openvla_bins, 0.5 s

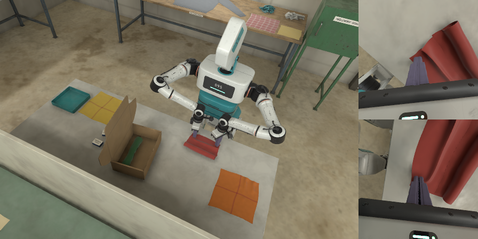R 109 109 1656, -7 65 75, -28 71 -64, 2. L 260 169 1619, -7 65 75, -84 37 -40, 0. Base. Camera 1327, 7 -65 -75

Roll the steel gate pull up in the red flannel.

127 130 127 128 128 128 6 126 130 126 128 128 128 8 128 128 128
